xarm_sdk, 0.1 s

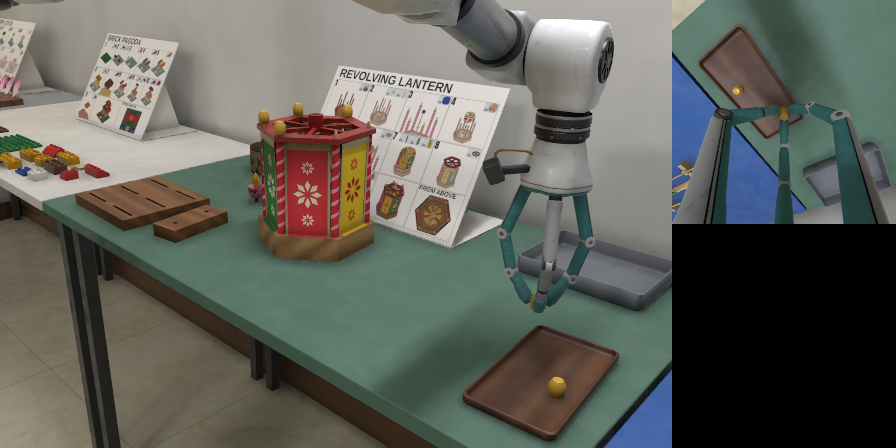R 290 -769 78, 0 0 -100, 99 12 0, 15, tips 0 -14 199, 12 7 199, -12 7 199. Base. Camera -459 -789 448, 87 34 -36, 37 -93 1
arm.set_servo_cartesian([290.2, -769.0, 78.5, 179.9, 0.2, 96.9])
arm.set_gripper_position(73)
arm.move_thumb(0.0, -13.8, 199.0)
arm.move_index(12.1, 7.1, 199.4)
arm.move_middle(-11.9, 7.2, 199.1)
base.move(0.0, 0.0, 0.0)

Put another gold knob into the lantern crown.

arm.set_servo_cartesian([331.4, -717.3, 111.3, 179.9, -0.1, 96.9])
arm.set_gripper_position(1)
arm.move_thumb(0.0, -9.5, 197.7)
arm.move_index(6.3, 3.8, 196.6)
arm.move_middle(-5.4, 3.3, 197.1)
base.move(0.0, -0.1, 0.0)
